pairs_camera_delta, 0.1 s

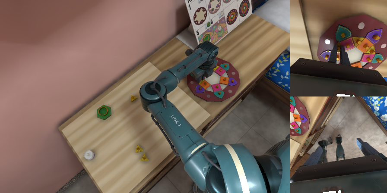R 592 -77 653, 11 44 89, 99 -10 -8, 110. L 266 -86 924, 12 43 89, 84 -53 15, 11. Base. Camera 1668, -11 -44 -89

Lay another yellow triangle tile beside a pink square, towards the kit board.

L: position x=+0 y=+0 z=+0 grip=+15 | base forward=+0 left=+0 turn_left=+0.0
